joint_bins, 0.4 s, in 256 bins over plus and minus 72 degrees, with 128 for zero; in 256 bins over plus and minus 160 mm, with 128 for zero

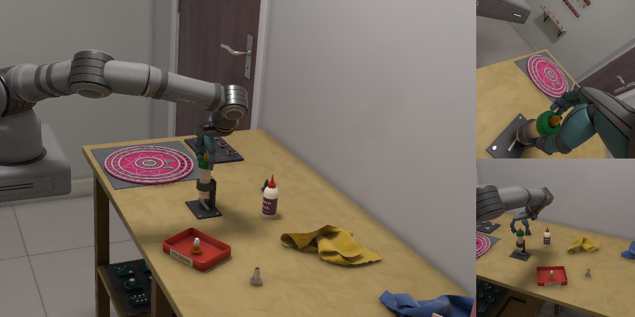R joints 60 66 59 67 -17 81 -104, 495 -147 935, 0 1 -100, 0 100 1, 46, tips 13 10 104, 21 69 105, 5 69 105. Torso joints 578. Base. Camera -99 -1589 1618, 39 83 -39, 91 -40 7

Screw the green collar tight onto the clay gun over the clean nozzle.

128 128 128 128 128 128 128 122 128 133 128 127 124 128 128 124 128 128 128 128 128
